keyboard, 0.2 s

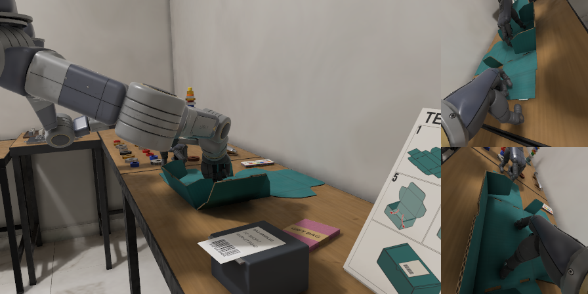R -35 321 994, 1 100 6, 0 -6 100, 96, tips 14 -18 119, 23 106 124, 7 104 126, -10 40 66, -22 39 60. L -168 329 1244, 11 99 -9, -75 14 65, 30, tips 16 -16 107, 16 -78 107, 6 -44 74, -10 -40 66, -22 -38 60. Base. Camera 1095, -1 20 98, 100 3 0

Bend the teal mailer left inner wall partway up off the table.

R> x2 middle 0 1 0 L> d1 f6 s3 x1
